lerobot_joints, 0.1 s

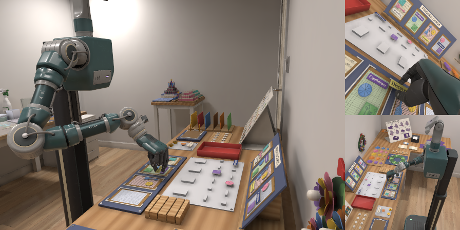R joints 2 41 -38 125 1 -73 55, 416 -134 36, 4 0 -100, 100 -4 4, 4, tips 15 33 124, 16 59 125, 7 45 62, -10 42 56, -22 42 50. Torso joints 776. Base. Camera 740 -919 420, -31 93 -21, 95 31 -4
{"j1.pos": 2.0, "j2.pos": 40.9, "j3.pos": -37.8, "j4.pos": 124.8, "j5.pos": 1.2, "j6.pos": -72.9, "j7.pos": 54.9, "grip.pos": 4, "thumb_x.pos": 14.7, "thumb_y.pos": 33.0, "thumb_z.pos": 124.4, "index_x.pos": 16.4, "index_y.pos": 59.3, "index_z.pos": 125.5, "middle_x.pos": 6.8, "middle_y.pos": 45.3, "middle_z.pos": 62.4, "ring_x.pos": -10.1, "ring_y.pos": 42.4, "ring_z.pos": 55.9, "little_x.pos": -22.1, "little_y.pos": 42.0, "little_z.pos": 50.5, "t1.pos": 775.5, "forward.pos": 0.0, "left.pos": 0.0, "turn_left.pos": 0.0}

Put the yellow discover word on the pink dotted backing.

{"j1.pos": -7.0, "j2.pos": 48.6, "j3.pos": -35.0, "j4.pos": 130.4, "j5.pos": -0.3, "j6.pos": -69.0, "j7.pos": 59.2, "grip.pos": 0, "thumb_x.pos": 15.7, "thumb_y.pos": 41.5, "thumb_z.pos": 121.6, "index_x.pos": 17.5, "index_y.pos": 50.8, "index_z.pos": 122.6, "middle_x.pos": 6.8, "middle_y.pos": 45.0, "middle_z.pos": 62.7, "ring_x.pos": -10.6, "ring_y.pos": 42.0, "ring_z.pos": 56.6, "little_x.pos": -21.5, "little_y.pos": 41.5, "little_z.pos": 50.7, "t1.pos": 775.9, "forward.pos": 0.0, "left.pos": 0.0, "turn_left.pos": 0.0}
